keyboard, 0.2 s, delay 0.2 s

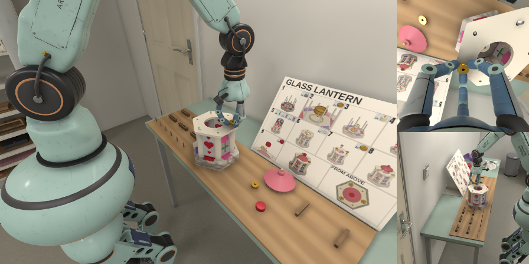R 90 339 528, 0 100 0, -40 0 92, 19, tips 0 -17 146, 15 8 146, -15 9 146. Base. Camera 513, -4 58 81, 100 7 0

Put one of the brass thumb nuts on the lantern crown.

> e26 x15 index 1 1 0
